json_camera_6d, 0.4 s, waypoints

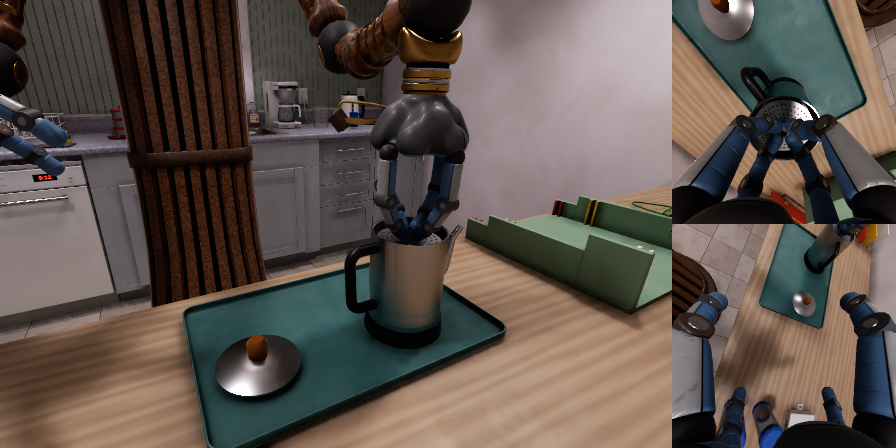R -388 -33 395, 61 68 40, 9 45 -89, 195, tips 0 -110 179, 109 0 179, 0 109 179, -109 0 179. L 107 2 515, -3 93 35, -62 -30 73, 11, tips 0 15 178, 15 0 178, 0 -16 178, -16 0 178. Camera 363, 0 -93 -36
{"right": {"position": [-0.388, -0.033, 0.395], "rotation": [0.790, -0.575, -0.212, 0.087, 0.447, -0.890], "gripper": 0.195, "thumb": [0.000, -0.110, 0.179], "index": [0.109, 0.000, 0.179], "middle": [0.000, 0.109, 0.179], "ring": [-0.109, 0.000, 0.179]}, "left": {"position": [0.107, 0.002, 0.515], "rotation": [-0.783, 0.199, -0.589, -0.621, -0.295, 0.726], "gripper": 0.011, "thumb": [0.000, 0.015, 0.178], "index": [0.015, 0.000, 0.178], "middle": [0.000, -0.016, 0.178], "ring": [-0.016, 0.000, 0.178]}}

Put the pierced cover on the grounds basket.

{"right": {"position": [-0.388, -0.033, 0.395], "rotation": [0.789, -0.576, -0.212, 0.087, 0.447, -0.890], "gripper": 0.195, "thumb": [0.000, -0.110, 0.179], "index": [0.109, 0.000, 0.179], "middle": [0.000, 0.109, 0.179], "ring": [-0.109, 0.000, 0.179]}, "left": {"position": [0.107, 0.012, 0.518], "rotation": [-0.783, 0.201, -0.589, -0.622, -0.293, 0.726], "gripper": 0.000, "thumb": [0.000, 0.004, 0.172], "index": [-0.002, 0.000, 0.168], "middle": [0.000, 0.000, 0.169], "ring": [0.000, 0.000, 0.169]}}
